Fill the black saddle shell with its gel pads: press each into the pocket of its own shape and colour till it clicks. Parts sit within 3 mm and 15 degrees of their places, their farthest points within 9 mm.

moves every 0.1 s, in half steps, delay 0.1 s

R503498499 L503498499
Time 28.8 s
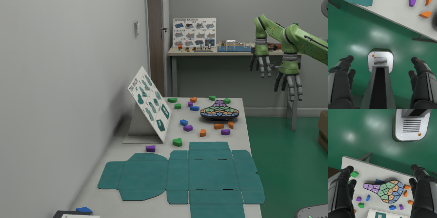C518 R624621771500600500522500402126t518426647i518574647m482574647r482426647e689586740 L634621675500600500478500598126t518574647i518426647m482426647r482574647e701583647

B502499499
L503500499 B508496497
B515491495
B523486492
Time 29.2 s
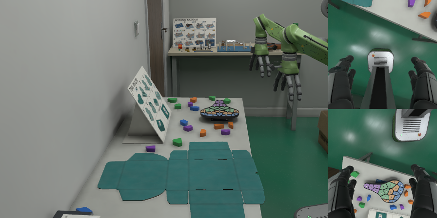C518 R623620772500600500521500402126t518426647i518574647m482574647r482426647e687586740 L632620676500600500479500598126t518574647i518426647m482426647r482574647e699583647

B531481490
B538477487
B544473485
B549470483
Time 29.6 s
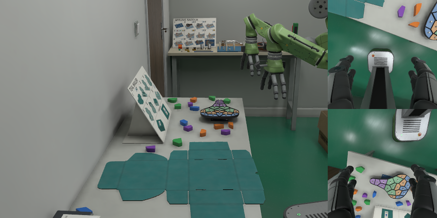C518 R610621780500600500518500402126t518426647i518574647m482574647r482426647e676586746 L616621684500600500482500598126t518574647i518426647m482426647r482574647e685583653

B553468482
R500500500 B556466481
B559464480
B561463479
